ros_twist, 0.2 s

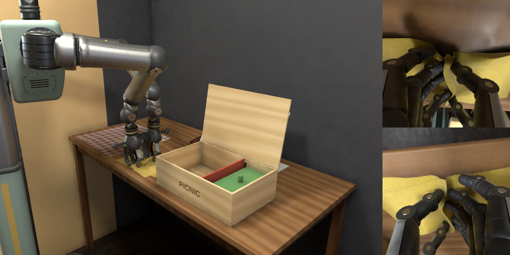R 395 -23 820, 9 3 -100, -28 96 0, 4, tips 0 -12 145, 23 27 146, 0 9 148, -23 3 147. L 482 10 819, -9 0 -100, 27 -96 -2, 5, tips 0 16 145, 23 -25 146, 0 -7 147, -23 -6 147. Base. Camera 45 -1313 1437, 41 85 -32, 90 -44 0

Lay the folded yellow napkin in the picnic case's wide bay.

right_twist: {linear: {x: 0.001, y: 0.001, z: -0.002}, angular: {x: 0.00, y: 0.00, z: 0.00}}
right_gripper: {position: 0.000}
right_thumb: {thumb_x: 0.000, thumb_y: 0.009, thumb_z: -0.004}
right_index: {index_x: 0.000, index_y: -0.013, index_z: 0.000}
right_middle: {middle_x: 0.000, middle_y: 0.005, middle_z: -0.002}
right_ring: {ring_x: 0.000, ring_y: 0.000, ring_z: 0.000}
left_twist: {linear: {x: 0.000, y: 0.000, z: 0.000}, angular: {x: 0.00, y: 0.00, z: 0.00}}
left_gripper: {position: 0.000}
left_thumb: {thumb_x: 0.000, thumb_y: -0.006, thumb_z: 0.000}
left_index: {index_x: 0.000, index_y: 0.000, index_z: 0.000}
left_middle: {middle_x: 0.000, middle_y: 0.016, middle_z: 0.001}
left_ring: {ring_x: 0.000, ring_y: 0.015, ring_z: 0.001}
cmd_vel: {linear: {x: 0.000, y: 0.000}, angular: {z: 0.00}}
